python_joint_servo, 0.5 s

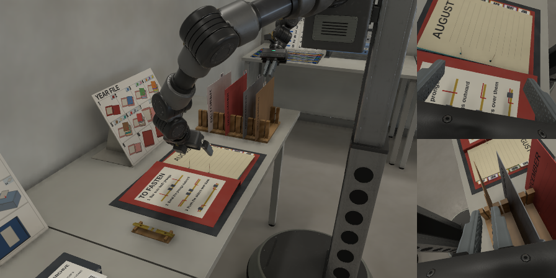R joints 69 71 -115 127 -19 4 50, 320 -222 266, 5 76 -65, 98 -15 -10, 14. L joints 67 59 -122 86 -17 31 -149, 415 339 145, -1 -71 -71, -100 1 0, 110. Torso joints 916. Base. Camera -40 1306 690, 35 -83 -43, -92 -39 1
right.servo_j([1.203, 1.232, -2.003, 2.224, -0.324, 0.067, 0.876])
right.gripper.move(0.014)
left.servo_j([1.175, 1.023, -2.125, 1.504, -0.292, 0.546, -2.599])
left.gripper.move(0.110)
torso.move(0.916)
base.move(0.000, 0.000, 0.000)

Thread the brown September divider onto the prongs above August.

right.servo_j([1.323, 1.414, -1.963, 2.032, -0.643, 0.364, 0.596])
left.servo_j([1.175, 1.024, -2.125, 1.505, -0.292, 0.545, -2.599])
